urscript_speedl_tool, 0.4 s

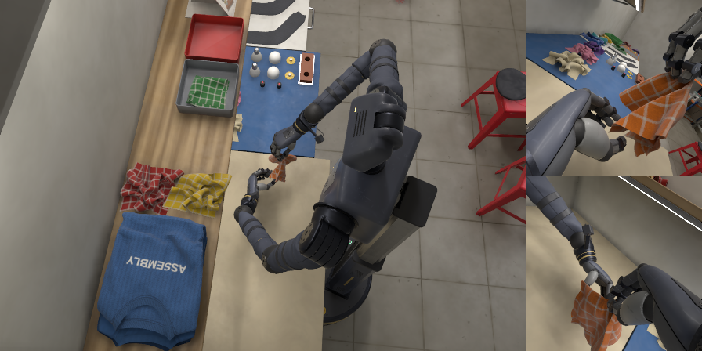R 97 1547 742, -7 97 -24, -94 -14 -31, 0, tips 16 48 121, 21 59 126, 4 57 126, -12 59 121, -27 53 109. L 57 1675 712, 81 37 46, 49 0 -87, 25, tips 15 -27 124, 21 -67 125, 4 -66 125, -13 -67 122, -28 -70 109. Base. Camera 1784, 1 92 39, 100 -1 0

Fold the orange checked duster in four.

speedl(in_tool([0.000, 0.000, 0.000, 0.00, 0.00, 0.00]), a=5) # right
rq_move(255) # right
set_thumb([0.000, 0.000, 0.000]) # right
set_index([0.000, 0.000, 0.000]) # right
set_middle([0.000, 0.000, 0.000]) # right
set_ring([0.000, 0.000, 0.000]) # right
set_little([0.000, 0.000, 0.000]) # right
speedl(in_tool([0.000, 0.000, 0.000, 0.00, 0.00, 0.00]), a=5) # left
rq_move(216) # left
set_thumb([-0.001, -0.013, 0.000]) # left
set_index([0.000, 0.012, 0.002]) # left
set_middle([0.000, 0.010, 0.000]) # left
set_ring([0.000, 0.011, 0.000]) # left
set_little([0.000, 0.011, 0.000]) # left
set_base([0.000, 0.000, 0.000])
